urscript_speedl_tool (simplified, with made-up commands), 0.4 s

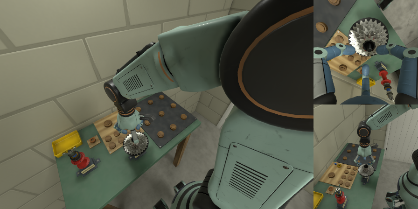R -107 475 284, 0 100 -2, -59 -1 -81, 49, tips 0 -33 134, 28 16 134, -28 16 134. Base. Camera 645, 0 71 70, 100 0 0

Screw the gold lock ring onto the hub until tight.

speedl(in_tool([-0.169, -0.088, 0.033, 0.01, 0.00, -0.01]), a=5)
rq_move(170)
set_thumb([0.000, -0.006, 0.001])
set_index([0.006, 0.005, -0.003])
set_middle([-0.007, 0.005, -0.004])
set_base([0.000, 0.000, 0.000])
